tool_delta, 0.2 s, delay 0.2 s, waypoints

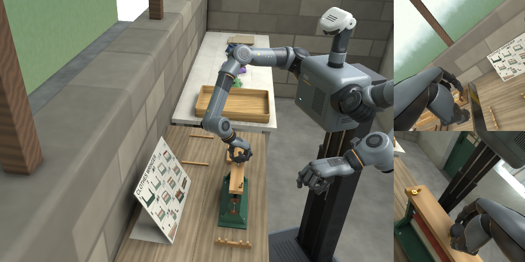R 208 964 1305, -1 100 0, 98 1 20, 30, tips 16 24 123, 26 70 124, 6 70 124, -13 40 65. L 356 715 825, -28 96 -2, 96 28 5, 26, tips 16 -18 124, 26 -75 125, 6 -44 75, -13 -40 67. Base. Camera 1225, 1 53 85, 100 -2 0

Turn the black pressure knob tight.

R501502500499500586485t503527491i499485496m500487496r500500496 L500501499500499499499t499501500i500500500m500500500r500500500 B500500500
